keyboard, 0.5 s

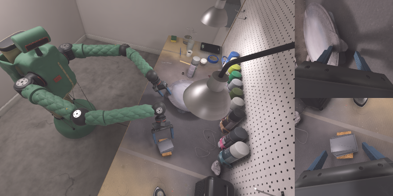R 152 916 365, 21 73 -65, -95 0 -31, 110. L 199 934 757, 62 75 -21, -72 66 24, 68. Camera 985, 4 80 61, 100 -5 0

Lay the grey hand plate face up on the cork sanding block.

R> a14 r61 w41 L> d33 w92 e6 x1
